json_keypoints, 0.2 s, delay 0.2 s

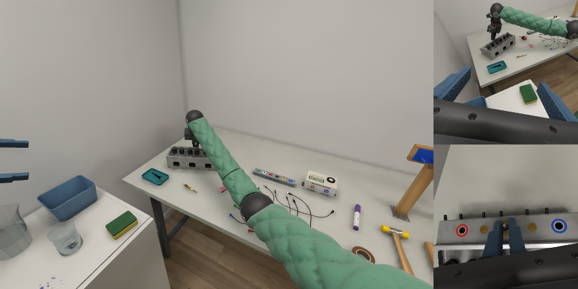R 1086 -95 85, 41 -3 -91, -15 -99 -4, 11. L 687 417 328, 45 -81 -39, -88 -33 -33, 110. Camera 151 -12 635, 84 -18 -51, -21 -98 1
{"right": {"points": [1037.3, -91.8, 194.7, 1088.5, -79.8, 85.8, 1083.8, -110.3, 84.6]}, "left": {"points": [633.4, 513.7, 374.6, 629.9, 395.3, 306.8, 744.6, 438.5, 349.9]}}

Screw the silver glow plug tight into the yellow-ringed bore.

{"right": {"points": [1045.0, -69.9, 193.7, 1091.7, -86.6, 84.0, 1082.8, -104.6, 84.8]}, "left": {"points": [633.3, 513.4, 374.9, 629.8, 395.1, 307.0, 744.5, 438.3, 350.2]}}
